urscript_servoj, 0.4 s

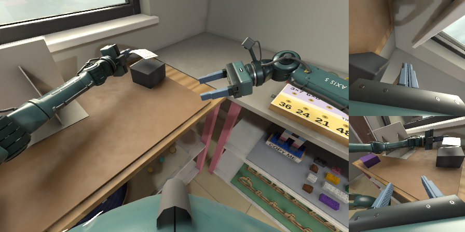R joints 68 52 -69 95 -44 53 -64, 496 -88 151, 5 93 -36, 100 -6 -2, 75. L joints 64 31 -63 58 -8 -2 -3, 779 201 135, 94 -35 -3, 12 23 97, 0. Torso joints 256. Base. Head 0 46. Camera 110 0 425, 70 0 -72, 0 -100 0
servoj([1.1950, 0.9007, -1.1970, 1.6579, -0.7687, 0.9198, -1.1243]) # right
rq_move(81) # right
servoj([1.1090, 0.5356, -1.0910, 1.0193, -0.1445, -0.0344, -0.0472]) # left
rq_move(255) # left
set_torso([0.256])
set_base([0.000, 0.000, 0.0000])
set_head([0.0022, 0.7984])

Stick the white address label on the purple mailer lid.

servoj([1.1958, 0.9009, -1.1974, 1.6593, -0.7697, 0.9189, -1.1228]) # right
servoj([1.1372, 0.7216, -1.1738, 1.3480, -0.0709, -0.2045, -0.0030]) # left
set_head([0.0049, 0.7956])
